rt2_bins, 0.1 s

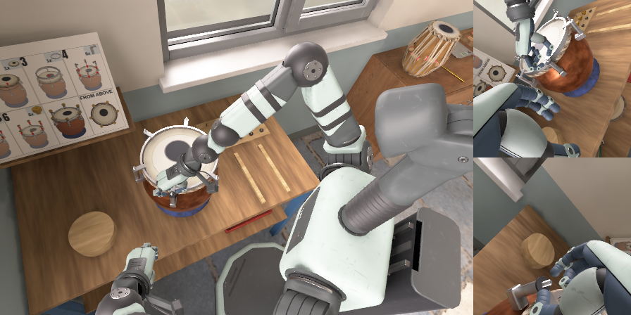R 474 42 271, 0 0 -100, 73 68 0, 12, tips 14 22 91, 14 57 91, 5 36 61, -8 34 54. L 397 242 322, -3 -1 -100, -51 86 0, 43, tips 13 -12 105, 20 -67 105, 5 -67 105, -8 -34 55. Base. Camera 246 316 1012, 13 -54 -83, -90 -42 13

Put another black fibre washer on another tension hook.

0 128 126 139 128 128 128 215 128 128 128 128 128 128 128 128 128 128 128 128 128 128 128 128 128 128 119 128 128 128 128 128 128 128 128 128 128 128 128 128 128 128
